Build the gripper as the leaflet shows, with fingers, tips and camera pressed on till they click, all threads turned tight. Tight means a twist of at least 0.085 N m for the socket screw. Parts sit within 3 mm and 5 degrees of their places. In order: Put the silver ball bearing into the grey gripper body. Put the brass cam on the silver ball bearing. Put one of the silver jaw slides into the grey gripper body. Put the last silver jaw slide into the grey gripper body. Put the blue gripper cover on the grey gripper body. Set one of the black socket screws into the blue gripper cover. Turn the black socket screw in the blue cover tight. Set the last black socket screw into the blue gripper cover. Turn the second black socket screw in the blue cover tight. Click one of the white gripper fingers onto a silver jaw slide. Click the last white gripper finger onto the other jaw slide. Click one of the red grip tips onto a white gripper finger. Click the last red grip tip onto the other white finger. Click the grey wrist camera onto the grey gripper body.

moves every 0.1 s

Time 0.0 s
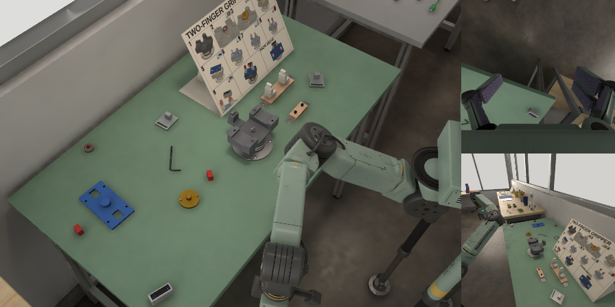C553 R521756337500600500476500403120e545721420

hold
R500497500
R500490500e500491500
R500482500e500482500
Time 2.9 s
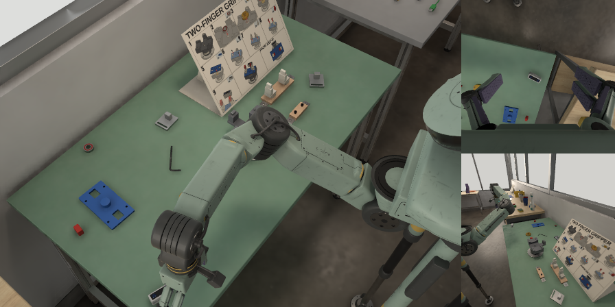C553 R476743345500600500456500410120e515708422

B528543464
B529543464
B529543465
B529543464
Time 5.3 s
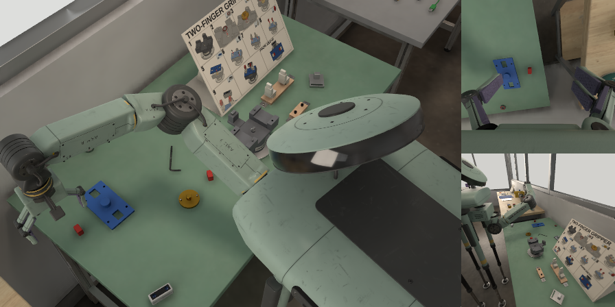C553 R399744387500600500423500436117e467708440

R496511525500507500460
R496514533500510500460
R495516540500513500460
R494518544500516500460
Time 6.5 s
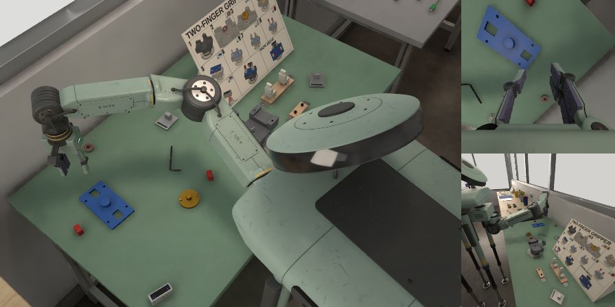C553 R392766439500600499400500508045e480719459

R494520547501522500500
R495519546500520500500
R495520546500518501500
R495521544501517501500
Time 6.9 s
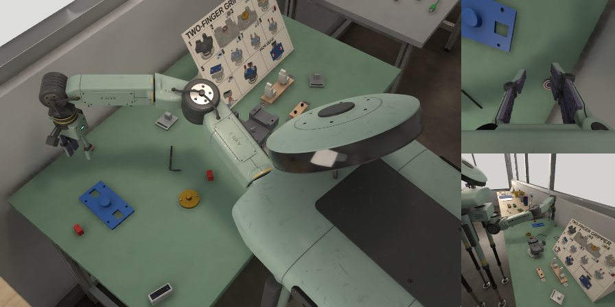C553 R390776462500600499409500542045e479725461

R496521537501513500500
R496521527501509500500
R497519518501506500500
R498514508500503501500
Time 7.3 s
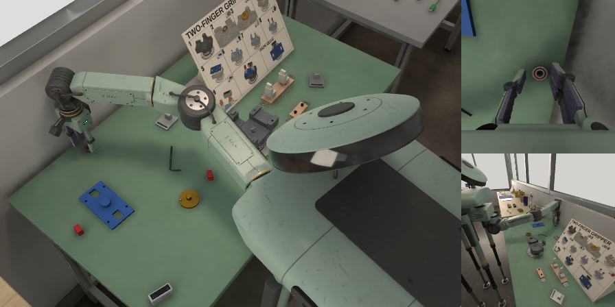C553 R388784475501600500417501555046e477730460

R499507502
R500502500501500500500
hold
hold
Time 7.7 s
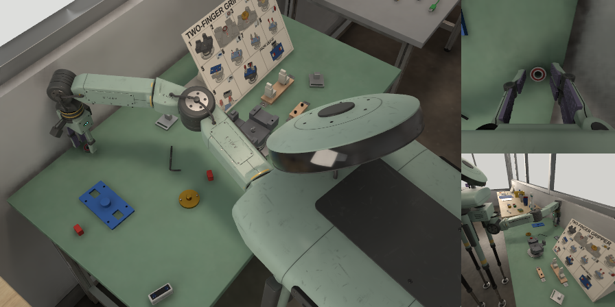C553 R388786476500600500418500557046e477731461

R501503501
R501505501
R501506501
R501505501
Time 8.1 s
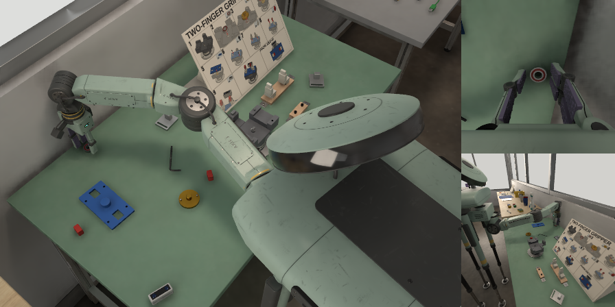C553 R388788476500600500418500557046e478732461

hold
hold
R500500500500500500474
hold
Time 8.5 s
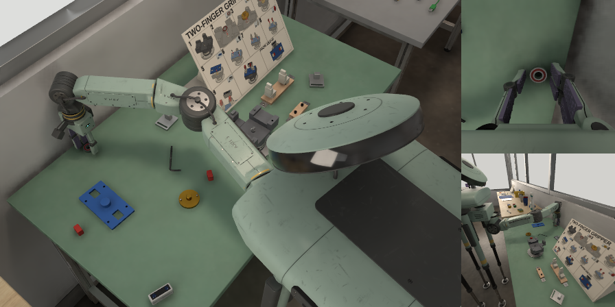C553 R389789476500600500418500557044e478732462

hold
hold
hold
hold
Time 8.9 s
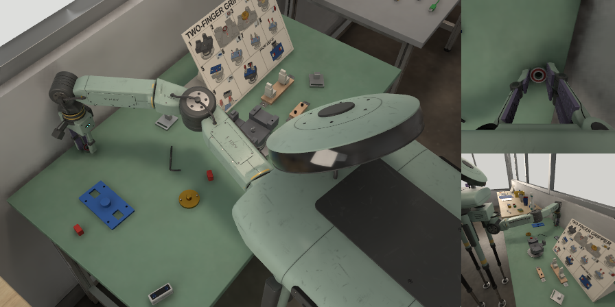C553 R389789476500600500418500557030e478732462

hold
hold
hold
hold
R502492500
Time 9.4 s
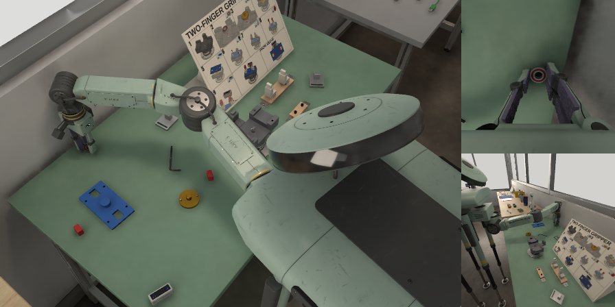C553 R389789476500600500418500557029e478732462

R507484499
R518479500500501500500
R530480501500502500500
R542482502499503500500
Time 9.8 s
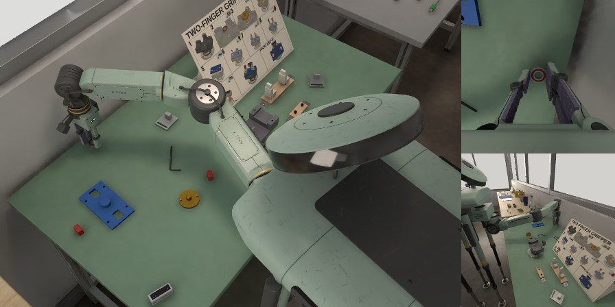C553 R396781476500600501418499558029e486727466

R548486502499503500500
R550488502499503499500
R550489501499503499500
R550490502499504499500e550486508
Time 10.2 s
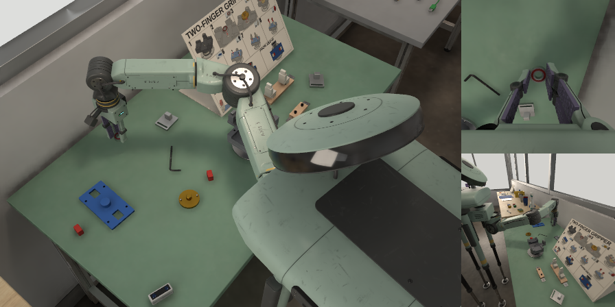C553 R417776477499600501421499561029e508721473

R552489502499504499500
R551489502499504499500
R551490501499504499500e548501503
R552489502499505499500e549509503
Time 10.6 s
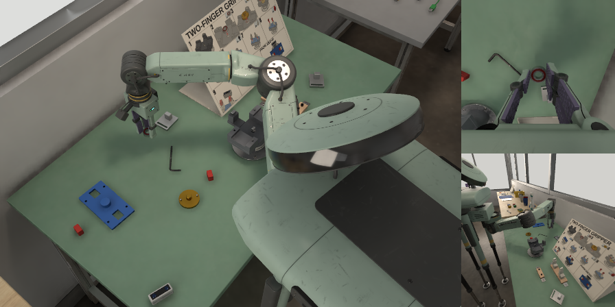C553 R440771477499600501425499566029e531717475

R550489503499505499500
R551489502499505499500
R551489502499504499500
R552489502499504499500
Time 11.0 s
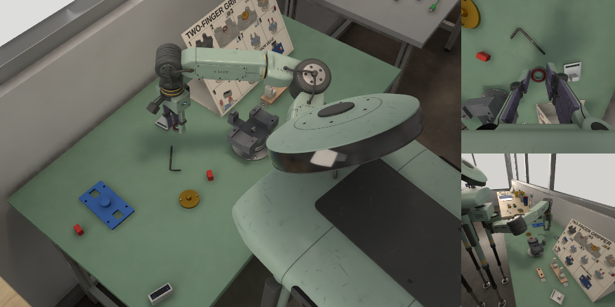C553 R463766478500600501430499571029e552718472

R551490502499504500500
R552490502500504500500
R551490502500504499500
R552492502499504499500e543496473
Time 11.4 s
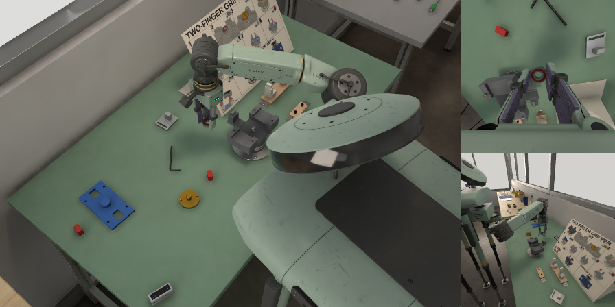C553 R485762479499600501434499575029e573718464

R552495502499504499500e542497470
R551497502500503499500
R548501502499503499500
R540507502
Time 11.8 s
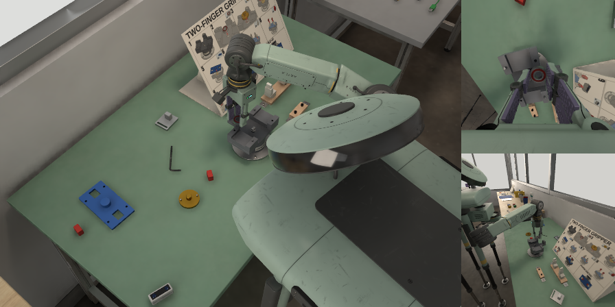C553 R505760480500600501438499578029e590720451

R530512502500502500500
R516515501
R505514500
R501508500
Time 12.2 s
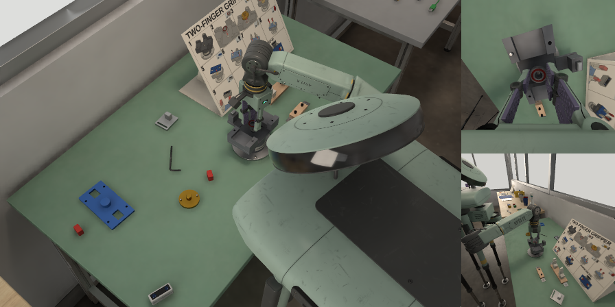C553 R515766480500600500440499580029e597725446

hold
R500500500
hold
hold
R501502501
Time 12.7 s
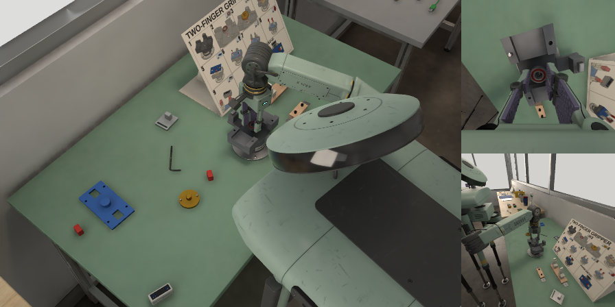C553 R515767480500600500440500580029e597726446

R502504501
R501505501
R500505500
R500506500
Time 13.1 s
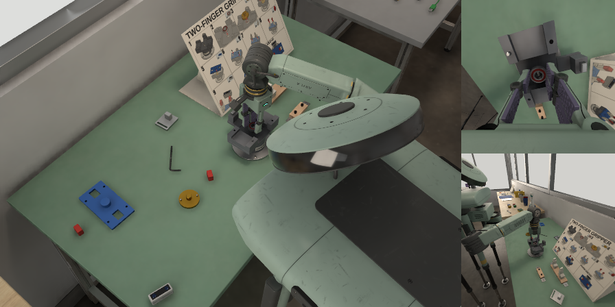C553 R516769480500600500440500580029e598727446

R500506500
R500505500
R500505500
R500506500
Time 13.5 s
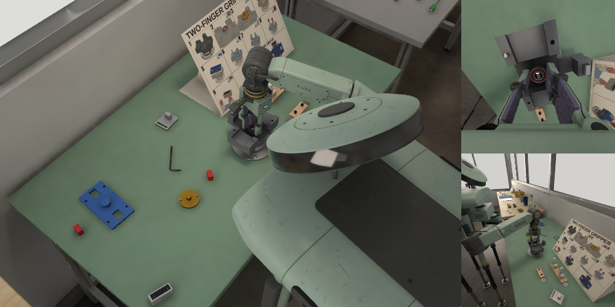C553 R516772480500600500440500580029e598728446

R500505500
R500503500
R500503500
R500500500
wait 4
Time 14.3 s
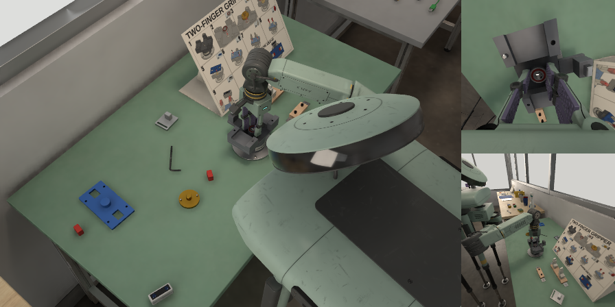C553 R516772480500600500440500580029e598728446

hold
R500500500500500500512
hold
hold
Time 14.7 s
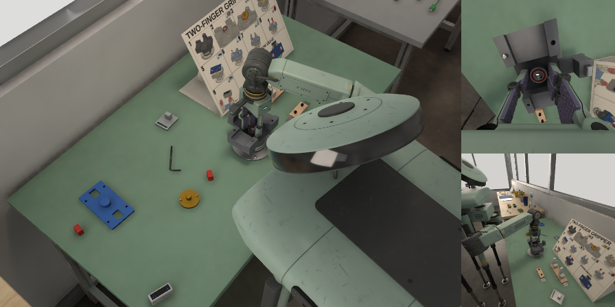C553 R516773480500600500440500580040e598728446

hold
hold
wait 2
R500495500499500499500
R500487500
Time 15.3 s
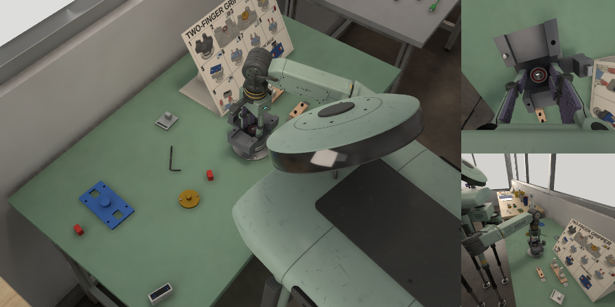C553 R516772480500600500440500580041e598728446

R499477499
R497469498500501500500
R489473488500503500500
R476485475500505500500
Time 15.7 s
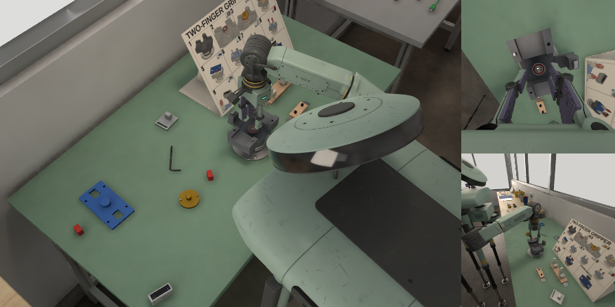C553 R514760478500600500441500581041e595722447

R468496466500506500500
R465502463500506500489
R466507463499507500500e480481509
R467511464499507500500e477492517
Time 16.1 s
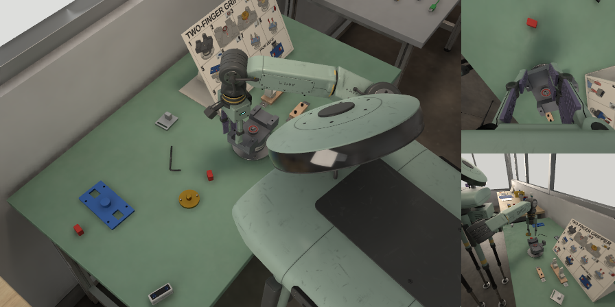C553 R501760465501600500448500585040e587713450

R468516464500508501500e475501522
R468519465500508501500e471507526
R468519466499508501500e465509528
R468520466499507501500e459514530
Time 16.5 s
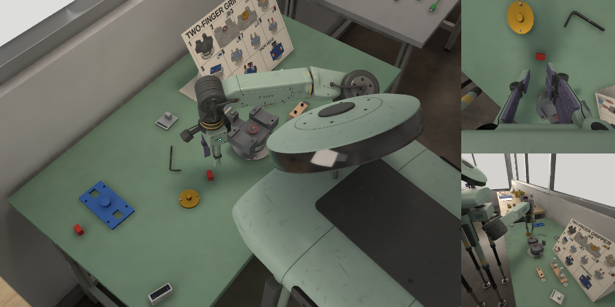C553 R485768448501600500460500592030e574715461

R469521467499507501500e457509525
R470522467500506500500e454511525
R475522472500505500500e458509519
R479523478500504501500
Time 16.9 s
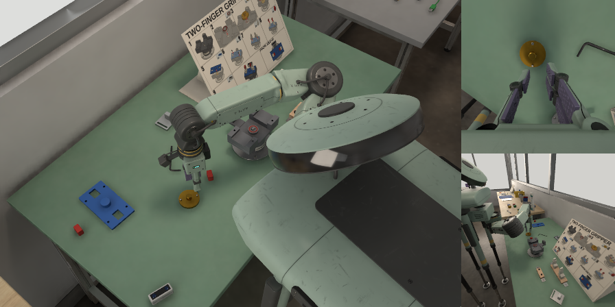C553 R473777434501600500468500595030e554719472

R487520486
R495516493499501501500
R498511498
hold
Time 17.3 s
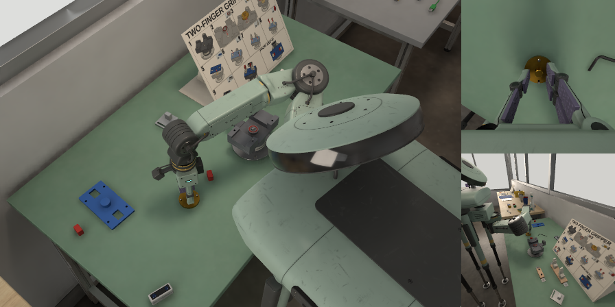C553 R469785430501600499471501596030e548719473

hold
R500500500
R500503500501500500500
R500505500
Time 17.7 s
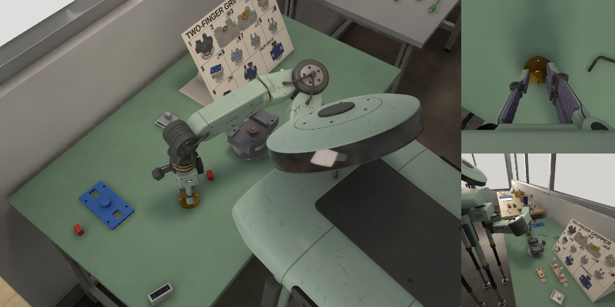C553 R469785430500600500471500596030e548719474

R501506500
R501505500
hold
hold
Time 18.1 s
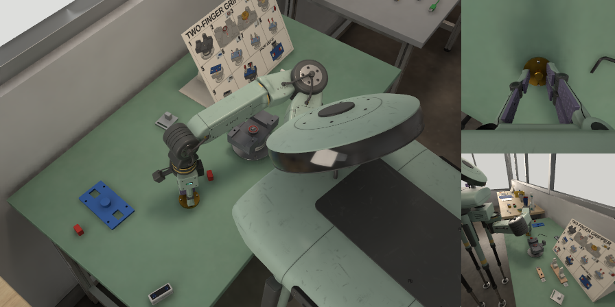C553 R469787430500600500471500596030e548720474

R500500500500500500476
hold
hold
hold
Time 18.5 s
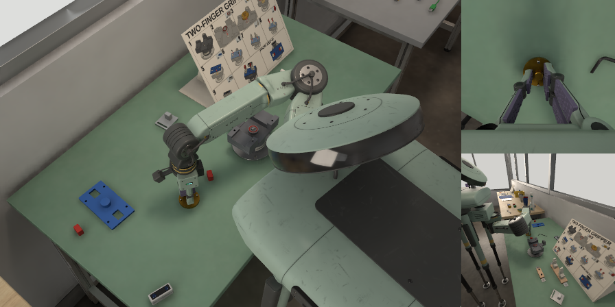C553 R469787430500600500471500596020e548720474

hold
hold
hold
hold
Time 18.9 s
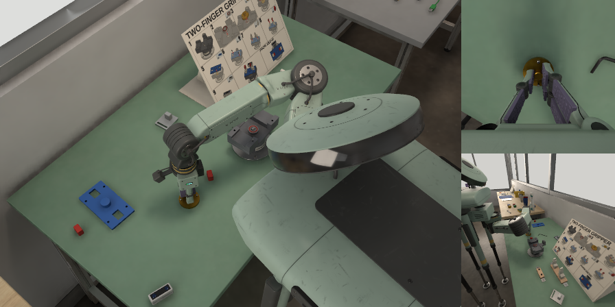C553 R469787430500600500471500596014e548720474

hold
hold
R501491502500502500500
R504482505500506500500
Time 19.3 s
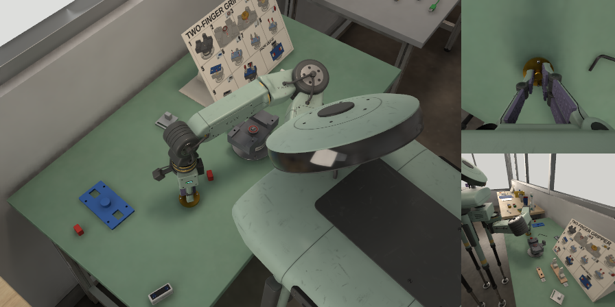C553 R469785431500600500473500596014e548719473

R512475513500512500500
R519472521500519500500e537494488
R526472529500527500500e542507489
R530474533500533500500e544508485
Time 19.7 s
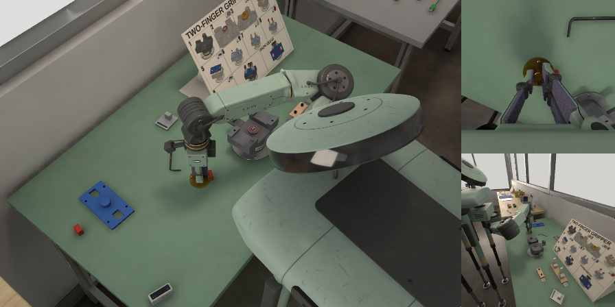C553 R477774439500600500500500600014e563719469

R531476534500537500500
R532476535500540499500
R532476535500541499500
R532477535500541499500
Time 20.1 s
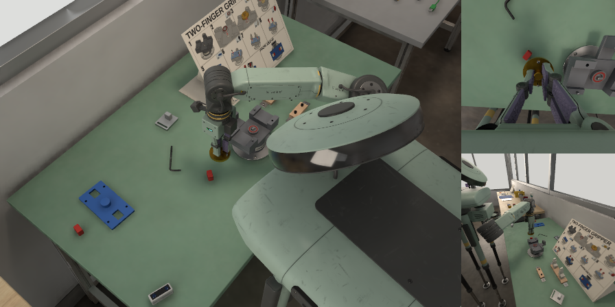C553 R493763456499600499562501579014e581715457

R531481535501539499500e525493475
R533484537501540499500e523504482
R534492537500537500500e521506483
R534499537500534500500e518500481
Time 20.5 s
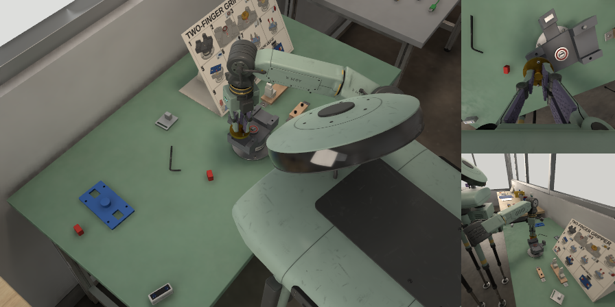C553 R505757469500600500592501538014e591715447

R530508533500528499500
R521516523501519499500
R511518513501512500500
R504515504501506500500
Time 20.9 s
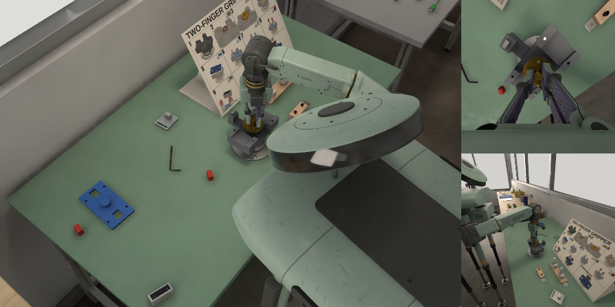C553 R516764480500600500600500505014e596716442

R500509501500503500500
R499503500500501500500
hold
hold
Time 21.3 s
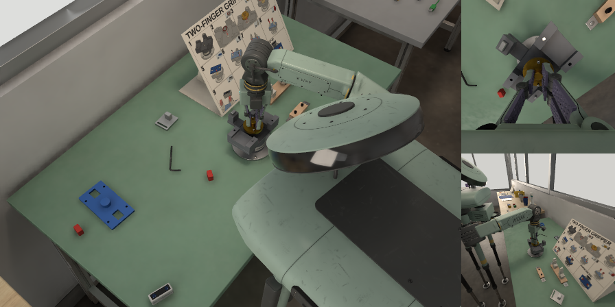C553 R516765480500600500600500503014e597717442

R500500500
R501502500
R501504500
R501504500
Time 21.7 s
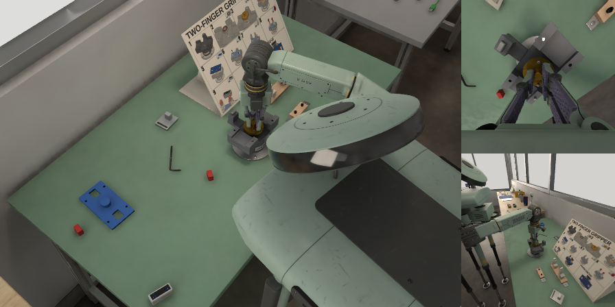C553 R516766480500600500600500503014e597718442

R500503500
R500503500
R500503500
R500503500
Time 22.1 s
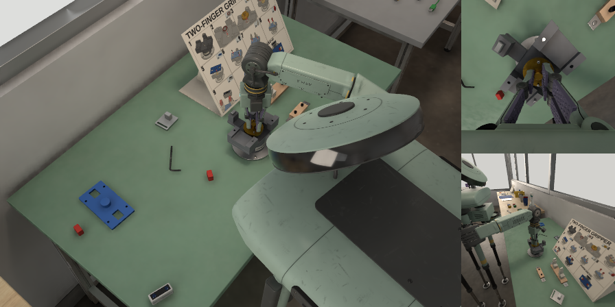C553 R516768480500600500600500503014e597718442

R500503500
hold
hold
R500501500500500500511
R500500500
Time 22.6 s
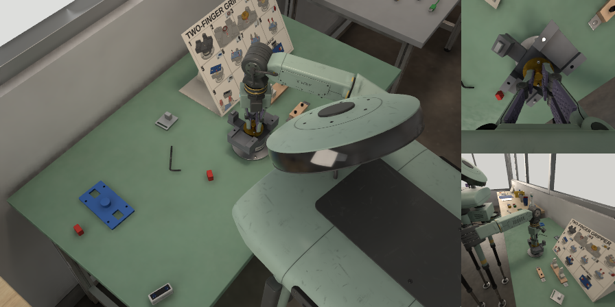C553 R516769480500600500600500503015e597718443

hold
R500498500
R500490500
R502482502500502500500
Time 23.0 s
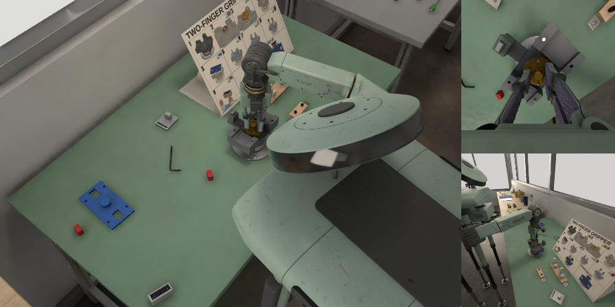C553 R516767481500600500600500503025e597718442

R508479510500507500500
R515481520500512500503
R524489530500517500500
R531498537500521500500
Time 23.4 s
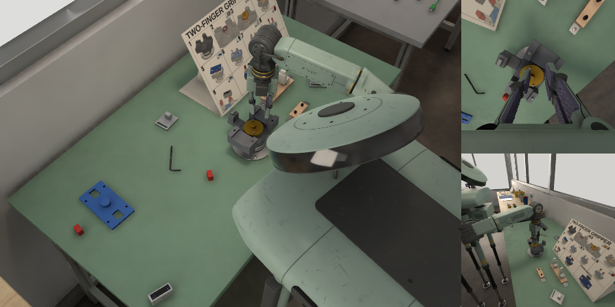C553 R522759488500600500599500487028e597714440

R533504542500525500500
R533508542501527500500
R532510541501529499500
R532511540501530499500
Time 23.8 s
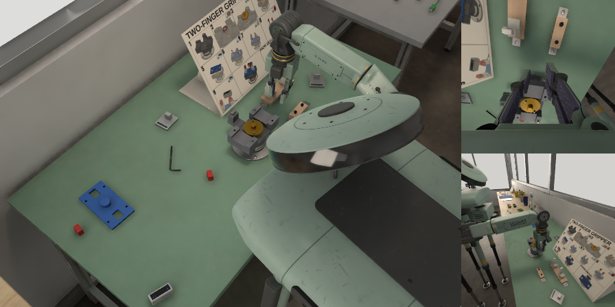C553 R537762507500600499585500448028e597714440

R531512540501530500500
R532512540501531500500
R533513541501532499500
R532513541501530499500e490510518
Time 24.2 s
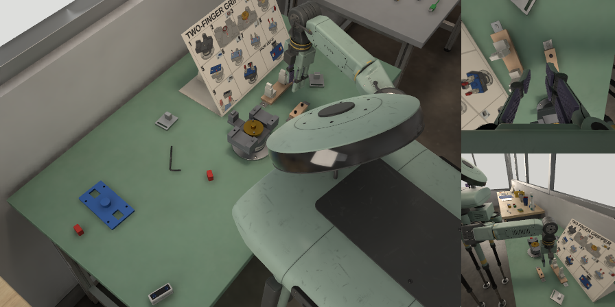C553 R549766522499600499558500418028e594716445

R531513541501528500500
R531513541501527500500
R531514541501525499500
R529516538501521499500
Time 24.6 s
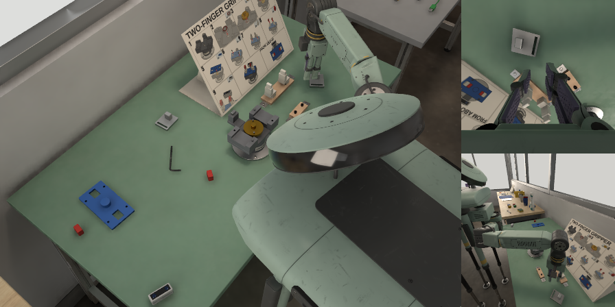C553 R565773542499600499515499401028e587722455

R525520532501517499500
R519523524501512499500
R510521514501507499500
R503517506
